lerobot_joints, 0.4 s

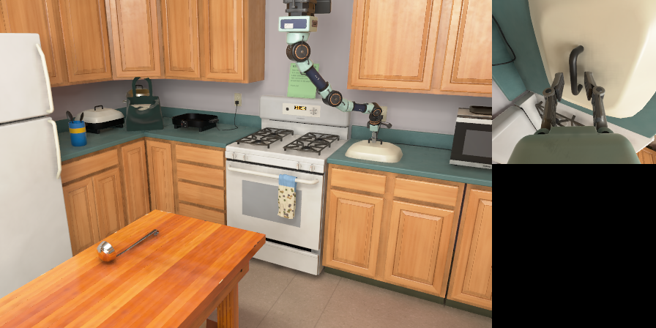R joints 49 34 47 21 -64 -145, 446 -398 1026, 44 -1 -90, -90 1 -44, 36. Torso joints 548. Base. Camera -2224 -818 1661, 85 44 -30, 46 -89 0
{"j1.pos": 49.1, "j2.pos": 34.0, "j3.pos": 47.2, "j4.pos": 21.4, "j5.pos": -64.5, "j6.pos": -144.7, "grip.pos": 38, "t1.pos": 548.4, "forward.pos": 0.0, "left.pos": 0.0, "turn_left.pos": 0.0}

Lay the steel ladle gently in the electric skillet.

{"j1.pos": 52.3, "j2.pos": 24.7, "j3.pos": 71.6, "j4.pos": 13.6, "j5.pos": -78.3, "j6.pos": -143.4, "grip.pos": 38, "t1.pos": 548.4, "forward.pos": 0.0, "left.pos": 0.0, "turn_left.pos": 0.0}
